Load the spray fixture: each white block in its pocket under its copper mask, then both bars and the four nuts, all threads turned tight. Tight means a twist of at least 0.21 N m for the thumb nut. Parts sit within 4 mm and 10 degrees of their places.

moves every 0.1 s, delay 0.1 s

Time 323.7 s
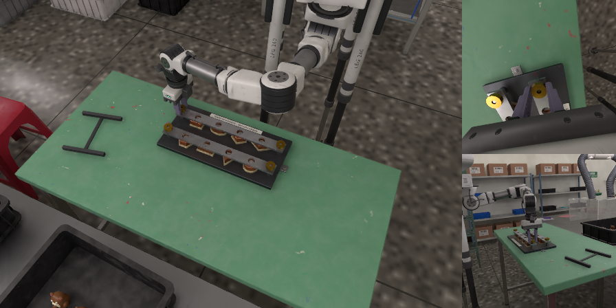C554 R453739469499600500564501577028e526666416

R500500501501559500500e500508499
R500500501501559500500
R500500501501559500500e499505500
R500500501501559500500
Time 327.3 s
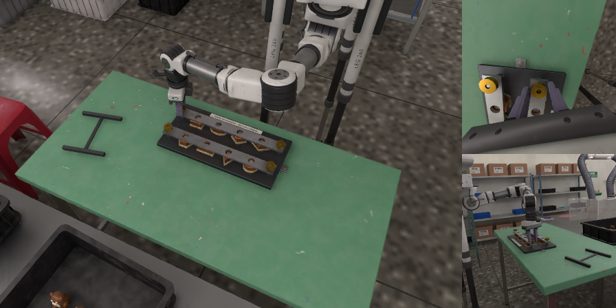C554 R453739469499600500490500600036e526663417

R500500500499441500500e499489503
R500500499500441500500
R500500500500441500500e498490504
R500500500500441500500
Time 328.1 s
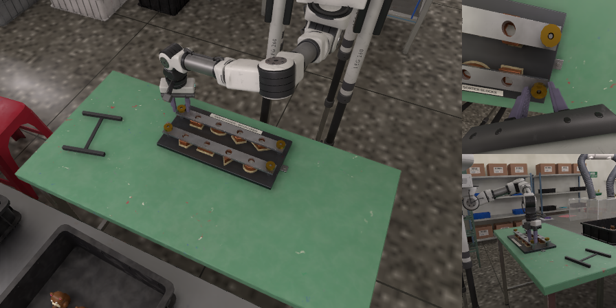C554 R453739469500600499402500482036e524655420

R500500500500464500500
hold
hold
R500500500500500500464
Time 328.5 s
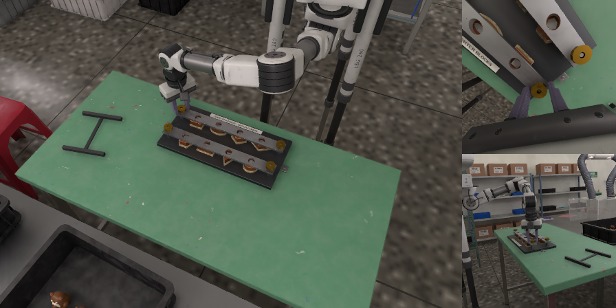C554 R453739469501600499417500444036e524654421

hold
hold
hold
hold
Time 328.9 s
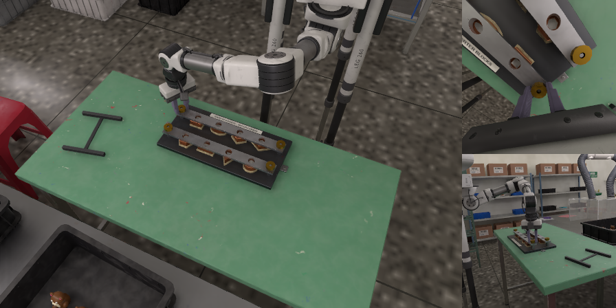C554 R453739469501600499418500443028e524654421

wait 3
R501500500500523500500
R500500500500546500500e501507497
R500500500500558500500
R500500500501559500500e502509496
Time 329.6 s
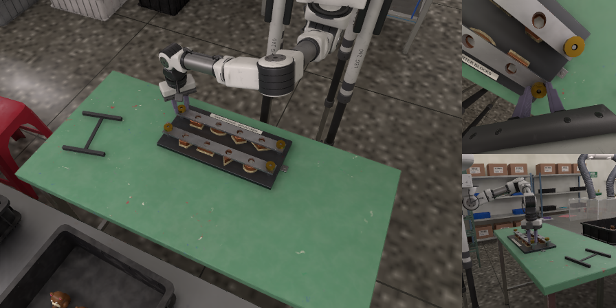C554 R453739469500600498402500480028e524656420

R500500500501559500500
R500500500501559501500e503509496
R500500500501559501500
R500500500501559501500e503508496
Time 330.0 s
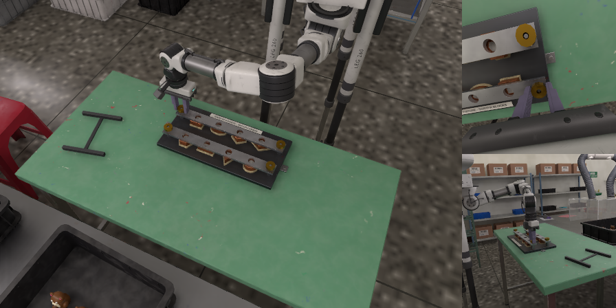C554 R453739469499600499419500558028e525660418

R500500500501559501500
R500500500501559501500e502508497
R500500500501559500500
R500500501501559500500e501508498
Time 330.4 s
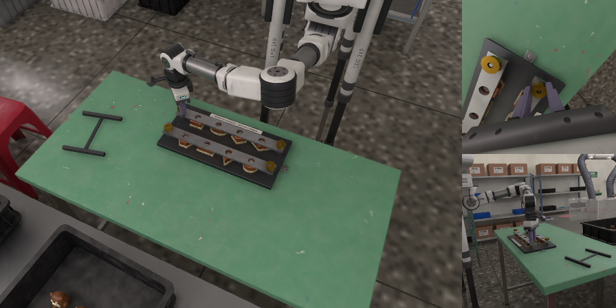C554 R453739469499600499477501597028e526663417

R500500501502559500500
R500500501502559500500e501509498
R500500501502559500500
R500500501501559500500e500506499
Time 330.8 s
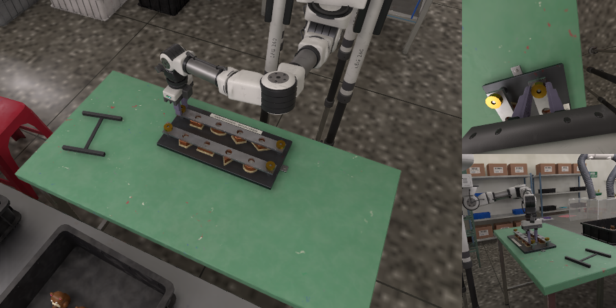C554 R453739468499600500564501577028e526667416

R500500501501559500500
R500500501501559500500e499505500
R500500501501559500500
R500500501501559500500e499505500
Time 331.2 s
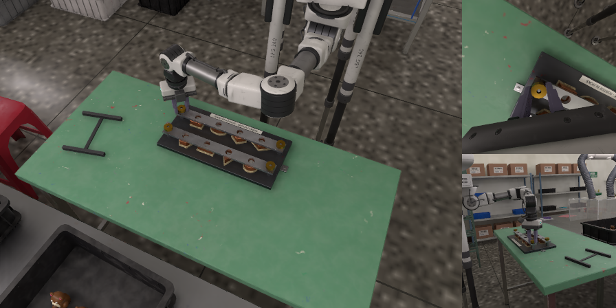C554 R453739468500600501600500505028e526669416

R500500501501559500500
R500500501501559500500e499505500
R500500501501560500500
R500500501501560499500e499503500
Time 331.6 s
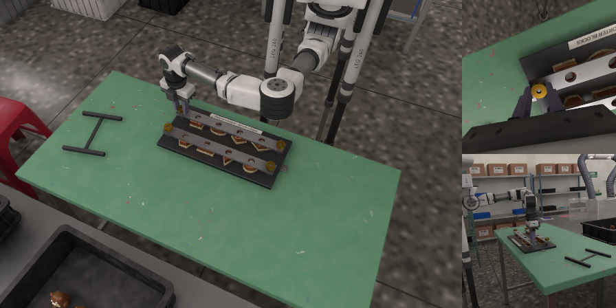C554 R453739468501600500572500430028e525672416

R501500501501559499500
R501500501501559500500e498503501
R501500500501559500500
R500500500501555500510e500501500
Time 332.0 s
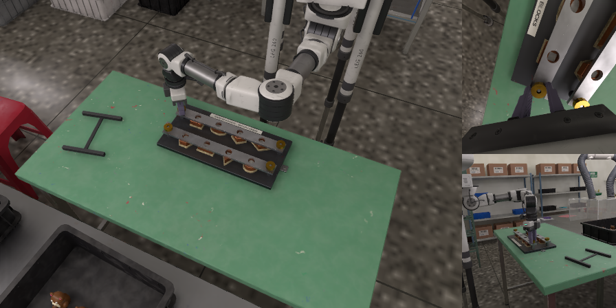C554 R453739469501600499497499400028e525673416

R500500500501536500508
R500500500501515500500
hold
R500500500501496499500
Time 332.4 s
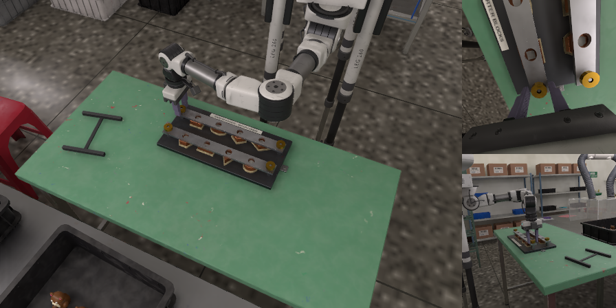C554 R453739469501600499456499410037e525673416

R500500500500479499500
R500500500500459500500e499498501
R500500500499448500500
R501500500500446500500e501496500
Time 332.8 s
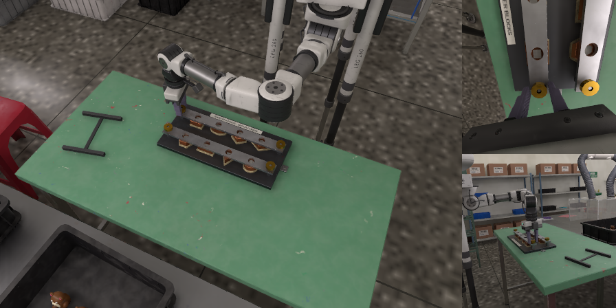C554 R453739469501600500492500400036e525673416

R500500500500446500500
R500500500500445500500e501495500
R500500500500445499500
R500500500499445499500e499495501
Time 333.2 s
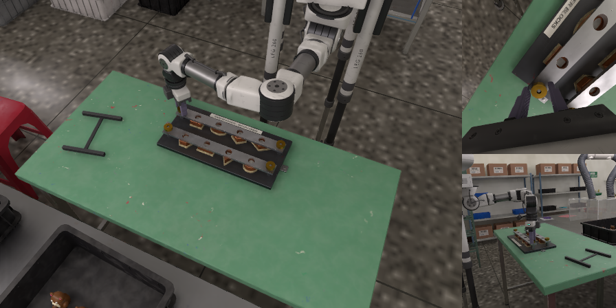C554 R453739469501600501563500422036e526671416

R500500500499446500500
R500500501499446500500e501494500
R500500500500446500500
R500500500500445499500e500493501
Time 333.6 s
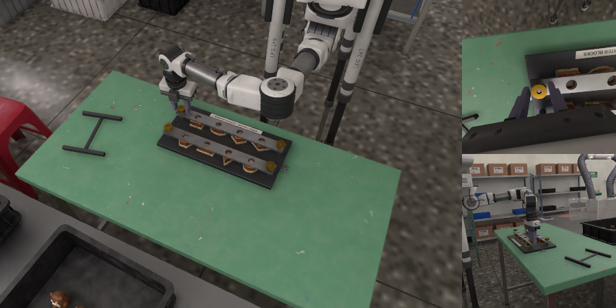C554 R453739469500600501599500487036e526670416

R500500500500445499500
R500500500499446500500e500493501
R500500500499446500500
R500500500500446500500e501491501
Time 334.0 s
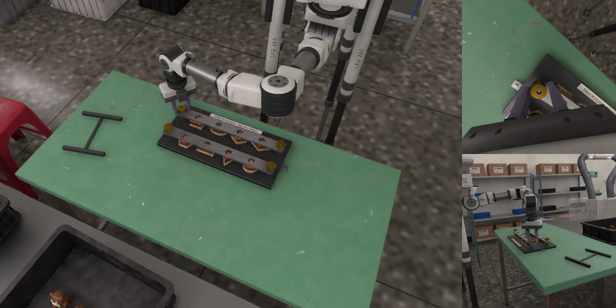C554 R453740469499600501581500559036e526667416

R500500500500445500500
R500500500500445499500
R500500500500445499500e497493503
R500500500500446499500
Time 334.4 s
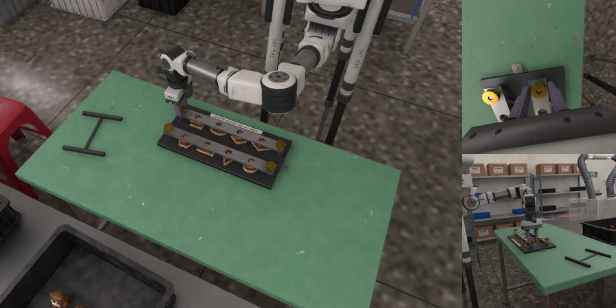C554 R453740469499600501518500598036e526665416

R500499499499446500500e498491503
R500500500499449500500
R500500500500466500500e499494502
hold
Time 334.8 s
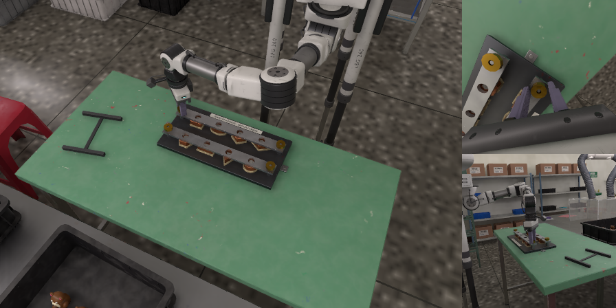C554 R453739469498600499448500586036e525662417

hold
R500500500500500500464
hold
hold
hold
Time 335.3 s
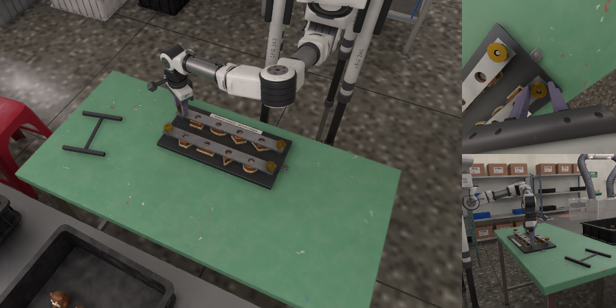C554 R453739469499600499444500583031e525662417

hold
hold
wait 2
R500500500500523500500
R500500500500545500500e501507498
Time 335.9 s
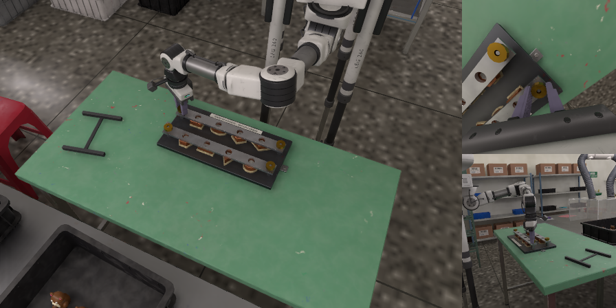C554 R453739469499600499445500584028e525662417

R500500500501557500500
R500500500501557500500e501507498
R500500500501557501500
R500500501501557501500e502505498
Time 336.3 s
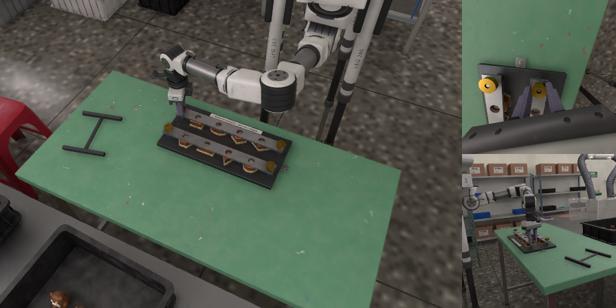C554 R453740469499600500529500596028e526665416

R500500501501558500500
R500500501501558500500e500506499
R500500501501558500500
R500500501501557500500e500506499
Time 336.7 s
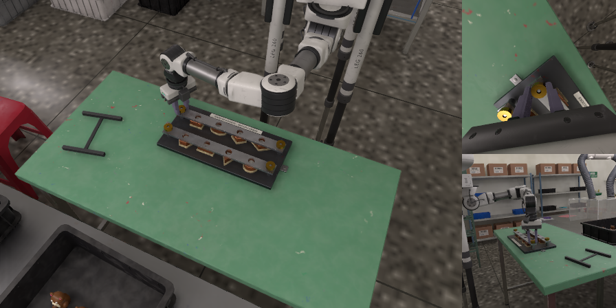C554 R453740468499600501589500545028e526668416

R500500501501557500500
R500500501501558500500e499505500
R500500501501558500500
R500500501501558500500e499504500
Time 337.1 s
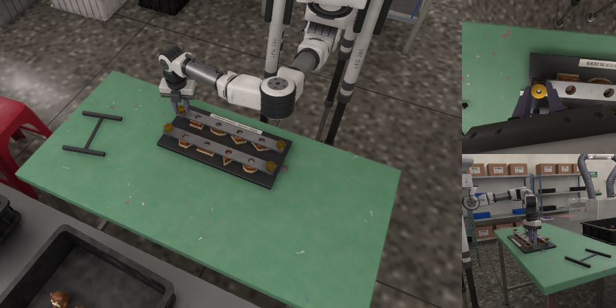C554 R453740468501600501595500467028e526671416

R500500501501558500500
R500500501501556500500e499503500
R500500501501546500500
R500500501501534500500
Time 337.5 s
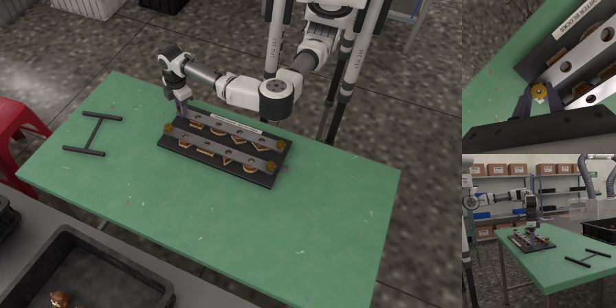C554 R453740468502600500547499412028e525672416

R501500501501525500500
R501500500501520501500e502500499
R501500500501516501500
R501500500501512500500
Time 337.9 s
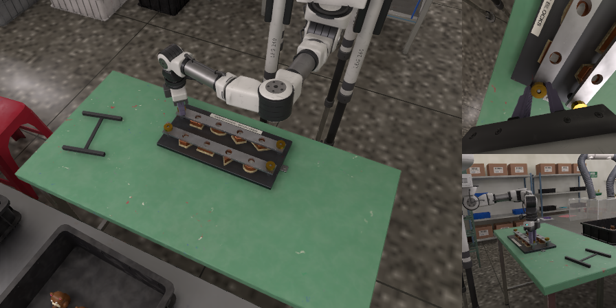C554 R453740469501600500520499402028e525672416

hold
hold
R500500500500502500500
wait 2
R501500500500502500511
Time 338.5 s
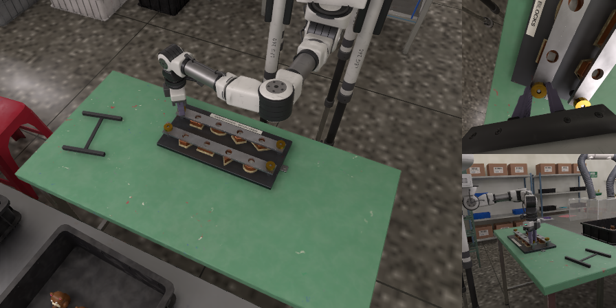C554 R453740469501600500515500401028e525673416

hold
hold
hold
R500500500
hold
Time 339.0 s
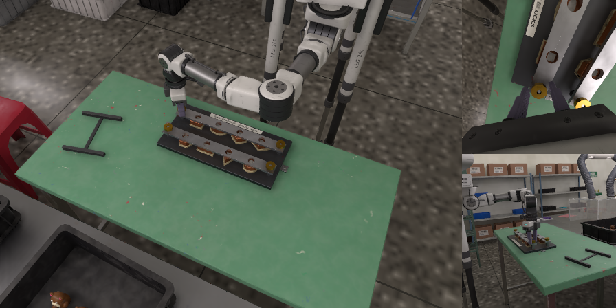C554 R453740469501600500514500401039e525673416

hold
hold
R500488500
R500476500
R500462500e503479501
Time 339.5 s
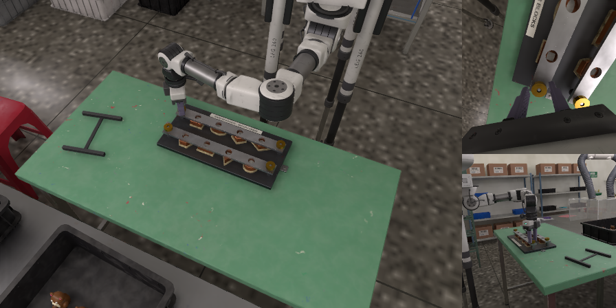C554 R453735469501600500514500401039e525671416

R500455499e503476502
R499455499e502476503
R499461500e501482503
R500471500e500487503
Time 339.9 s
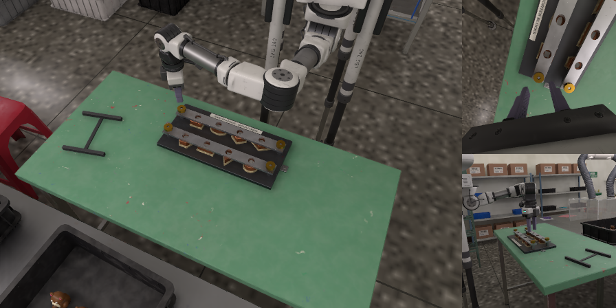C554 R453718469501600500514500401039e526662417

R500479500e501490502
R500489500
R500496500
R500500500
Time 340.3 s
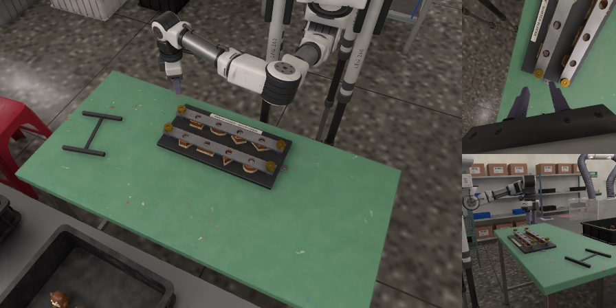C554 R453712469501600500514500401039e527659417

hold
hold
hold
hold
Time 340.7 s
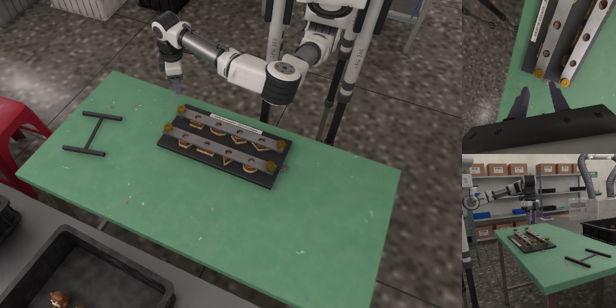C554 R453712469501600500514500401039e527659417

hold
hold
hold
hold
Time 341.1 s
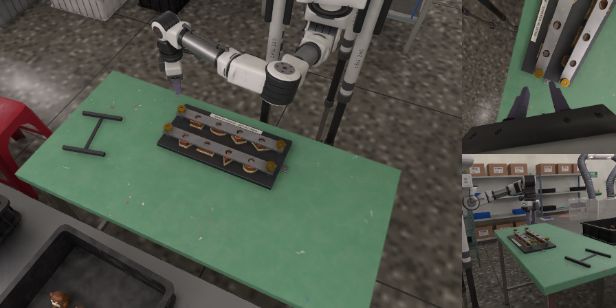C554 R453712469501600500514500401039e527659417

done
